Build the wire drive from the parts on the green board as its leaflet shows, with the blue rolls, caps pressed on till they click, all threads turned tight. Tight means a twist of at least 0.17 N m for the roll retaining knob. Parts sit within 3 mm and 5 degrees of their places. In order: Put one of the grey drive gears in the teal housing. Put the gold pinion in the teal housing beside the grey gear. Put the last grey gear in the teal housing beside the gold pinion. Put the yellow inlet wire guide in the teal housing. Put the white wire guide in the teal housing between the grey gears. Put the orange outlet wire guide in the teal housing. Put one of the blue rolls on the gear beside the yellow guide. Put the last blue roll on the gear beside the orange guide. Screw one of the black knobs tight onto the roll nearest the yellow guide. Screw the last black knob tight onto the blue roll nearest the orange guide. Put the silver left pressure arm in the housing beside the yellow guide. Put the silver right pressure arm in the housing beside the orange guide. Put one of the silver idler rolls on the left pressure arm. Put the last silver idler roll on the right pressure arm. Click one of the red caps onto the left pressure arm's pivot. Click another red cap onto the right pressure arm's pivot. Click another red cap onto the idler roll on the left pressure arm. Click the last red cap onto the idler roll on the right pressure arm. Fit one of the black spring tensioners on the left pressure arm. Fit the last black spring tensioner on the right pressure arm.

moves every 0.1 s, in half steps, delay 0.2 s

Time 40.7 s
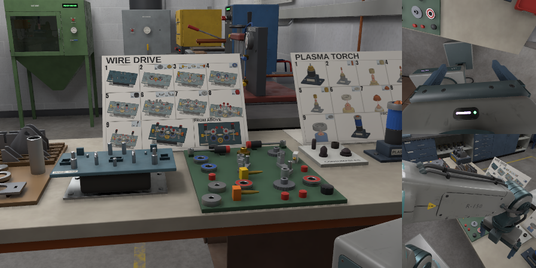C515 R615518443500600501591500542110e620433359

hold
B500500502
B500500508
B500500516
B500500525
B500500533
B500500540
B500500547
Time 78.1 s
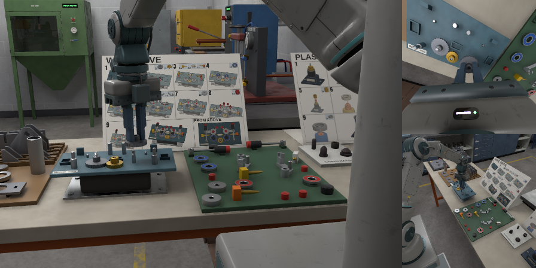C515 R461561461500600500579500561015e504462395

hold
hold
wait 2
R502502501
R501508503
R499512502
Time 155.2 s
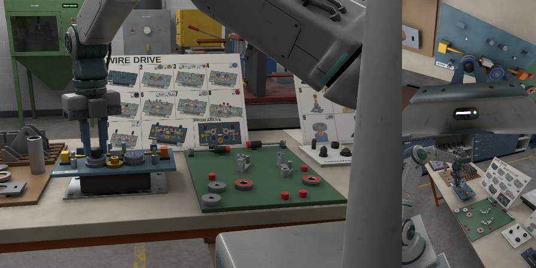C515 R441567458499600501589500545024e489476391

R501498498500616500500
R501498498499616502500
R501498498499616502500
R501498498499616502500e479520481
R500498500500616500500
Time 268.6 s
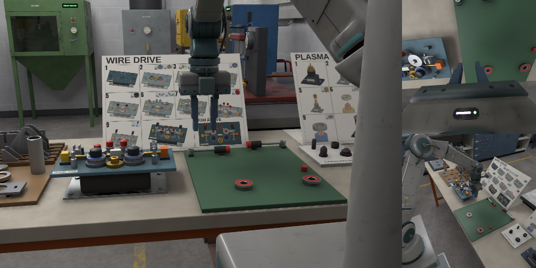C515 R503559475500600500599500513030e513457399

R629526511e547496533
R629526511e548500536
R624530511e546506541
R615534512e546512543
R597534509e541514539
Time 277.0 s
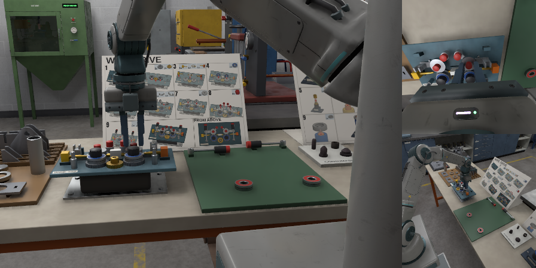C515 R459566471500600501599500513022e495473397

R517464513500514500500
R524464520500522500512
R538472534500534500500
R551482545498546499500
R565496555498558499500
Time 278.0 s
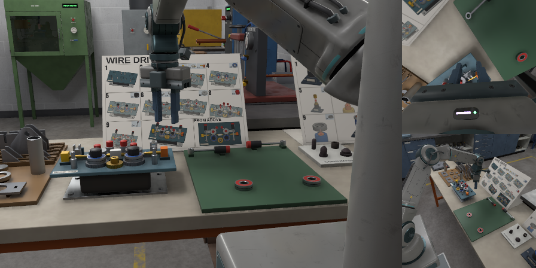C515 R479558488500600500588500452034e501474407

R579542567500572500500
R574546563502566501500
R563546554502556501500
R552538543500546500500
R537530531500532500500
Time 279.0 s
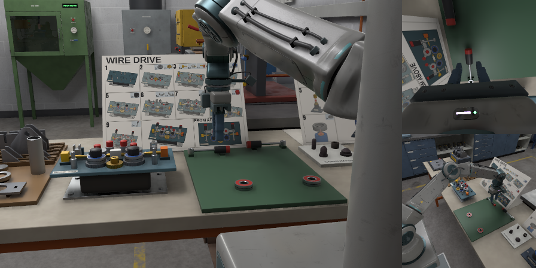C515 R509576514500600499514499401034e511495429

R500502500
hold
R500500500
hold
hold
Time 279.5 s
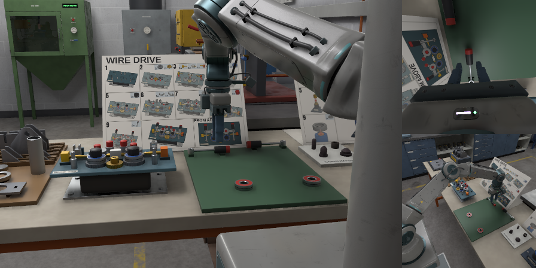C515 R509576514500600500514500401034e510495429

hold
R501508498
R501518496
R499532497500502500500
R498538499
R500532500
R502520501
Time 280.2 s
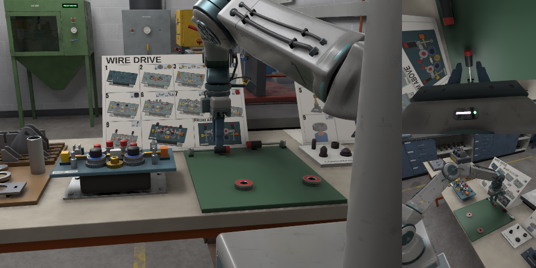C515 R509580513500600500513500401034e510496429

hold
R500504500500500500476
hold
hold
hold
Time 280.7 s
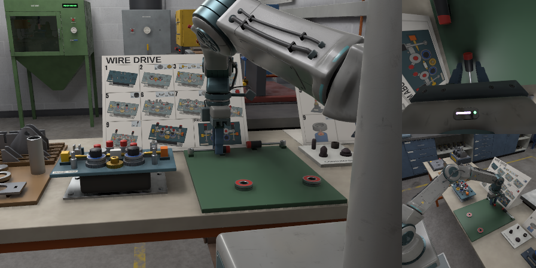C515 R509585513500600500513500401019e510499430

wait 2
R501498498
R501494498
R500486500
R498480499500498500500
R491474496500494500500
R480468490500488500500
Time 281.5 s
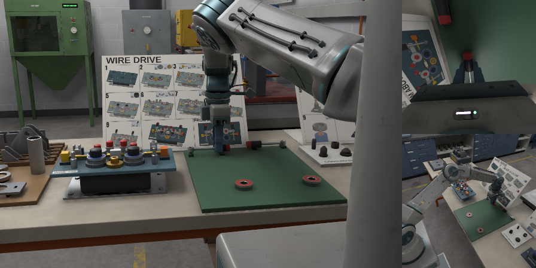C515 R509583513500600500513500401019e510498429

R462460481500478500500
R445456470500470500500e474474468
R423448460500458500500
R407444452500450500500
R394446446500442500500
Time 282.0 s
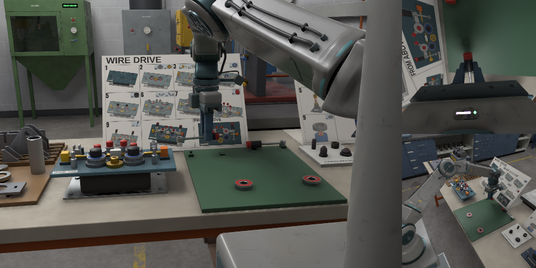C515 R502574510500600500528500404019e507492425

R387458442498438499500
R382470440498434499500
R382476440500434500500e466496461
R382482440499434502500e464506465
R380490439499434502500
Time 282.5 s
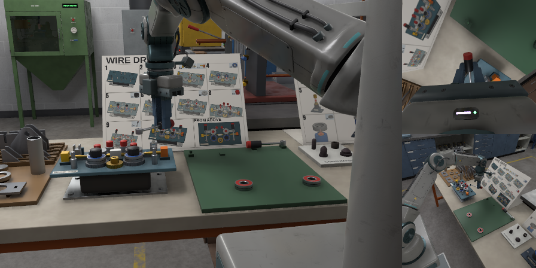C515 R471562494500600500577500436019e498485413

R381498441500434500500
R386504441500436500500
R400504449499446502500
R418506458499456502500
R441506471499466502500
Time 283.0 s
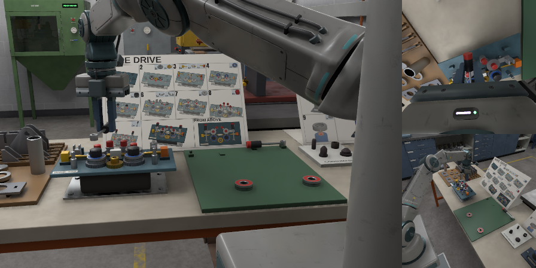C515 R439561477500600500600500490019e490490406

R459506478500476500500
R478506490500488500500
R493504497
R502504501
hold
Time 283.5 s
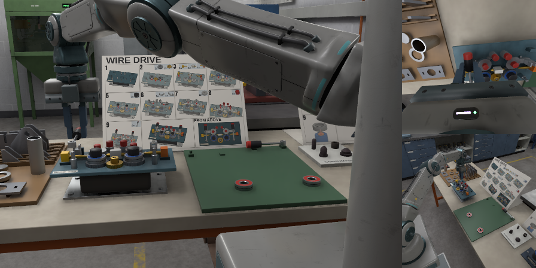C515 R427562471500600500599500513019e486497406

hold
hold
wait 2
R500504500
R500508500
R500512500
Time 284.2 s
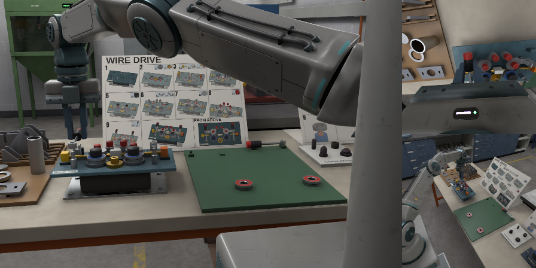C515 R428562471500600500599500513019e486497406

R501512498
R501516498
R500518500502502501500
R500516500
R500510500
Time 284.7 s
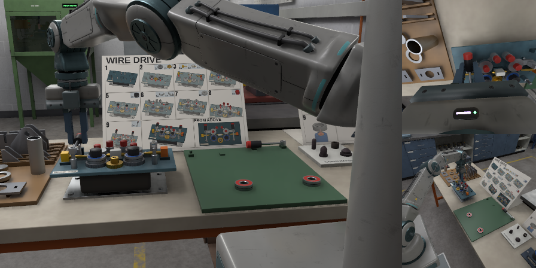C515 R428566471500600500599500513019e486498406

R500506500
hold
hold
R500502500500500500510
R500502500500500500507
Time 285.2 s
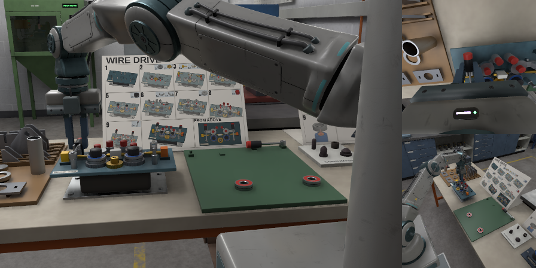C515 R428568471500600501599500512019e485499405

hold
hold
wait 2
R502492501
R502482501
R502472501
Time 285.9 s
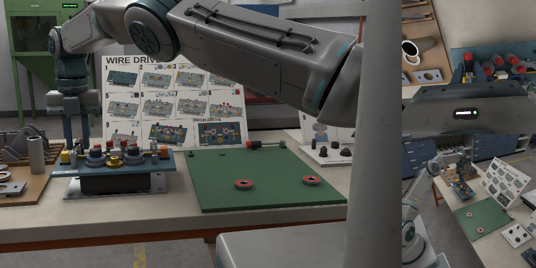C515 R428568471500600501599500513026e485499405

R502466501
R509460504500496500500
R518456509500492500508
R534458517500486500500
R551468524500478500500
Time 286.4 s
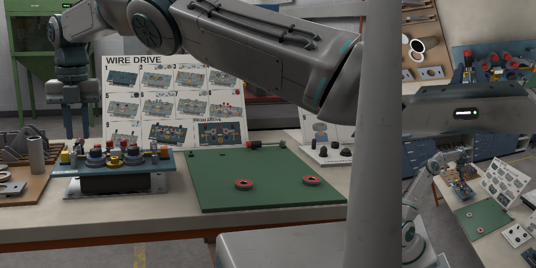C515 R428561472500600501599500514026e487496405

R573478534500470500500e523456500
R589488543500464500500e529456507
R603496550498460499500e538460517
R612500554500456500500e545460524
R616506555500454500500e548468527
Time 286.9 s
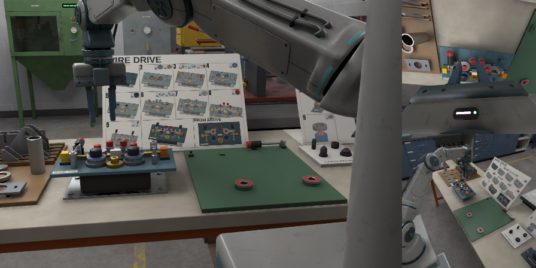C515 R444554479499600501594500535034e493485406

R616510555500452500500
R616516555500452500500
R614520555500452500500
R614522555501454498500
R614524555501454498500
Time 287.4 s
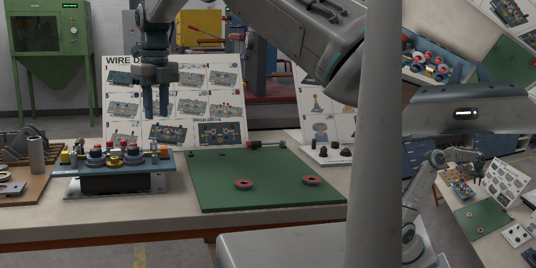C515 R474556494499600500571501570034e506477414

R612528554500454500500
R614528555500454500500e553518546
R613528556500454500500e553524546
R610528555500454500500
R608532552500456500500
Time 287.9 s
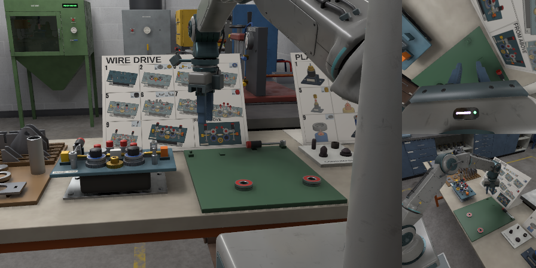C515 R504563508500600500536500593034e521479426

R604534548500458500500
R587534542500464500500
R569530533502470501500
R549526523502480501500
R531520514500488500500
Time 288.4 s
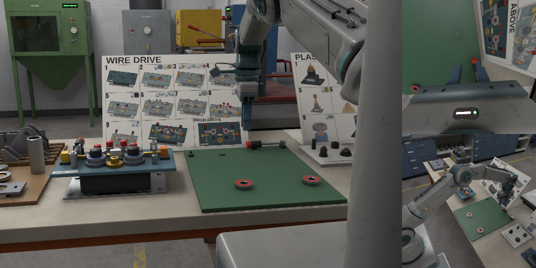C515 R531571522500600499498501600034e536488438

R516514508501494498500
R505506504
R500502500
hold
R500502500
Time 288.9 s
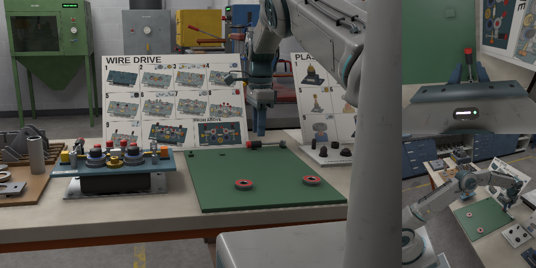C515 R539576526500600500486500599034e541493441

hold
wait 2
R500508500
R498520499
R498532499
R500536500
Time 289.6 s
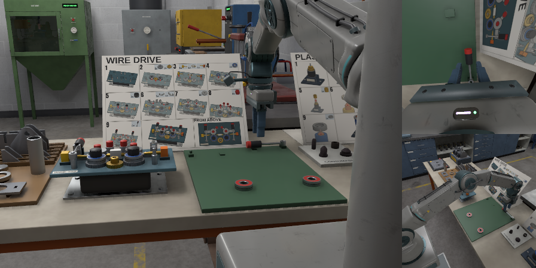C515 R538576526500600500486500599034e541493441

R500532500
R500522500
R500512500
R500504500500500500477
R500500500
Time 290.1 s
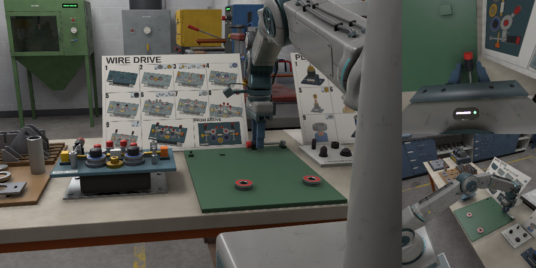C515 R538584526500600500487500599034e541497443

hold
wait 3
R500496500
R500492500
R500486500
R500480500500502500500
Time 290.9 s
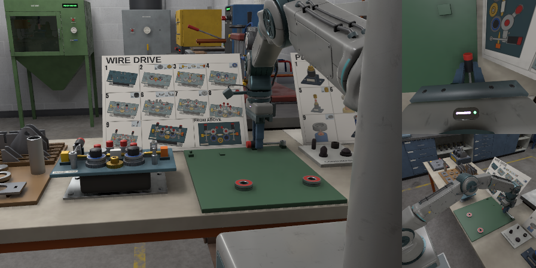C515 R538585526500600500487500599019e541497443

R493476495500506500500
R483472487500512500500
R467468474500520500500
R452462464500530500500e458454469
R434456453500542500500e446448458
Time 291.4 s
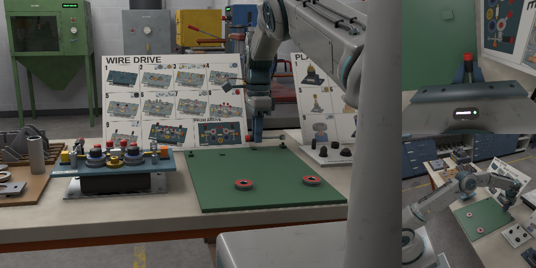C515 R537580525500600500491500600019e540493441

R421452444500552500500e440444449
R409456435500560500500
R404464431500564500500
R402470430498564499500
R401470430498566499500
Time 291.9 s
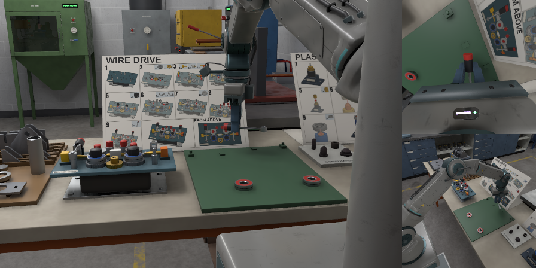C515 R519569512500600501531499595019e526479429

R401474430499566502500
R399480429499566502500e437482435
R401488430500566500500
R404496431500564500500
R418500441500556500500
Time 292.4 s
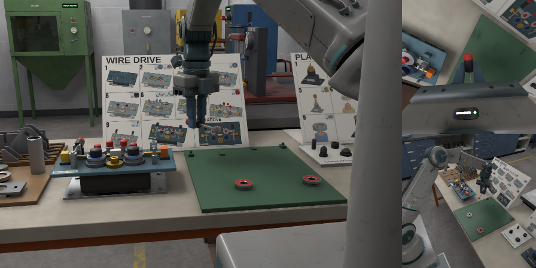C515 R495562495499600501576500565019e510471413

R433502453499546502500
R449506465499534502500
R465506474500522500500
R483506487500512500500
R495506496
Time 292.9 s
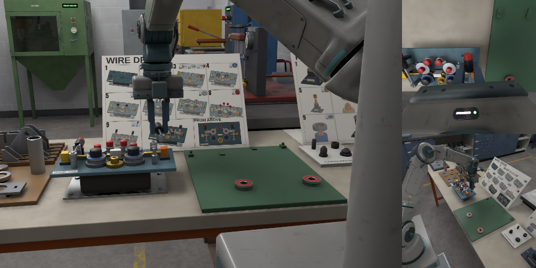C515 R472562478499600501598501518019e499471400

hold
hold
hold
hold
hold
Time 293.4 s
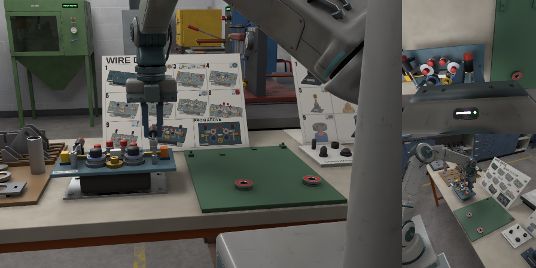C515 R470563477499600501599501513019e498471399

R499500502
R501502503500498500500
R501504503
R502506501
R500508500
R500512500
R500516500
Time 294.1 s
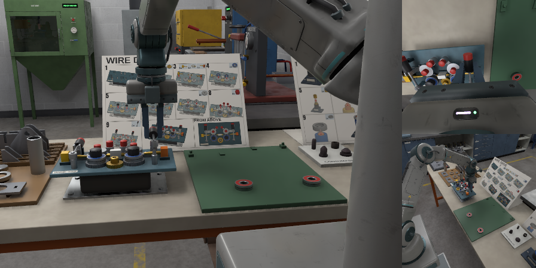C515 R470564477499600501599501514019e498472400

R500518500
R500516500
R500512500
hold
hold
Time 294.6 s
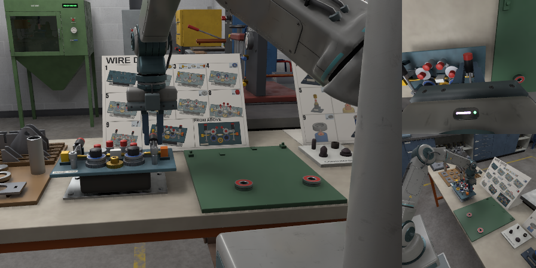C515 R470568477499600501599501514019e497473401

hold
R501500498500500500510
R501500498500500500507
R500500500
hold
hold
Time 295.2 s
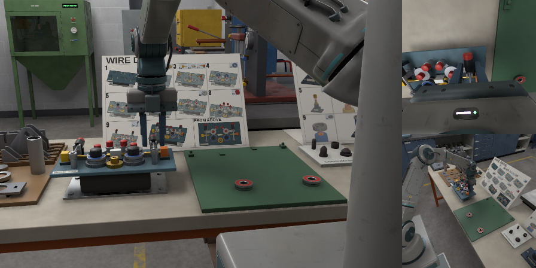C515 R470569477499600501599501514029e497474401

hold
R500488500
R501476498
R503460493
R503448486500500500525e505476476
R503430475
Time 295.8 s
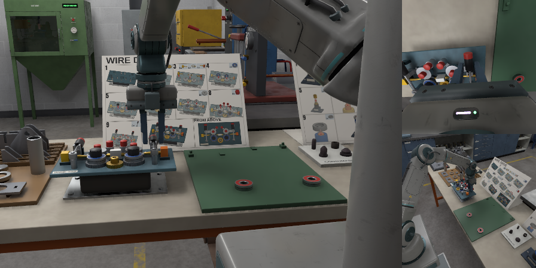C515 R470567477499600501599501514026e497473400

R505422465
R506424462
R506438462
R504454467
R503466475
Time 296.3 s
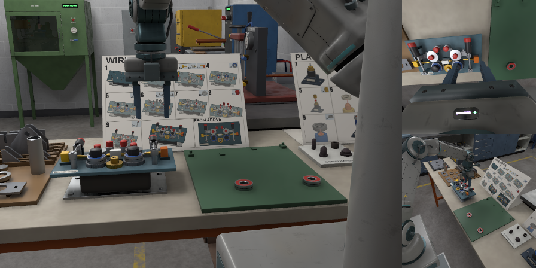C515 R471549470499600501599501514051e501462392

R503480486
hold
hold
hold
hold
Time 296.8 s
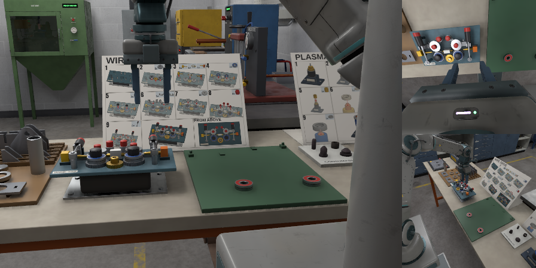C515 R471541465499600501599501514051e504457386

hold
hold
hold
R500500500
hold
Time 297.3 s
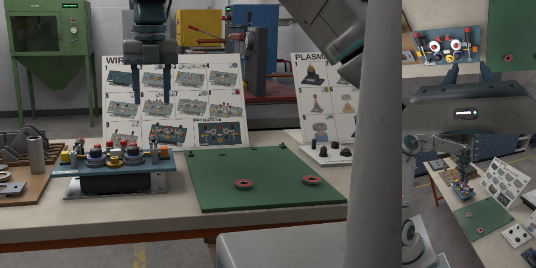C515 R471541465499600501599501514051e504457386

hold
hold
hold
hold
hold
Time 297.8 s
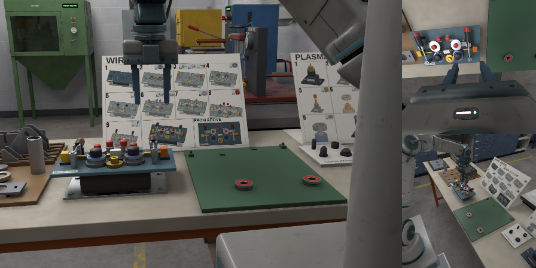C515 R471541465499600501599501514051e504457386

done
